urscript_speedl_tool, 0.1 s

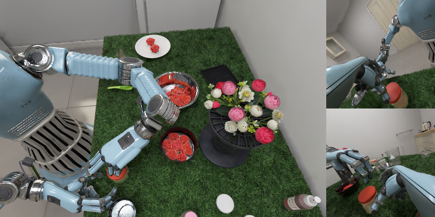R -210 630 121, 55 50 67, 78 0 -63, 88, tips 17 37 127, 25 141 127, 7 141 127, -9 64 72, -21 61 62. L -166 575 167, -11 99 -7, 81 13 58, 80, tips 16 -41 127, 26 -137 127, 6 -138 127, -9 -63 72, -21 -61 62. Camera 701, -1 84 54, 100 2 0

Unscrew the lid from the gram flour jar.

speedl(in_tool([0.000, 0.000, -0.001, 0.00, 0.00, 0.00]), a=5) # right
rq_move(47) # right
set_thumb([0.000, 0.000, 0.000]) # right
set_index([0.000, 0.000, 0.000]) # right
set_middle([0.000, 0.000, 0.000]) # right
set_ring([0.000, 0.000, 0.000]) # right
set_little([0.000, 0.000, 0.000]) # right
speedl(in_tool([0.001, 0.010, 0.054, 0.00, 0.00, 0.00]), a=5) # left
rq_move(65) # left
set_thumb([0.000, 0.000, 0.000]) # left
set_index([0.000, 0.000, 0.000]) # left
set_middle([0.000, 0.000, 0.000]) # left
set_ring([0.000, 0.000, 0.000]) # left
set_little([0.000, 0.000, 0.000]) # left
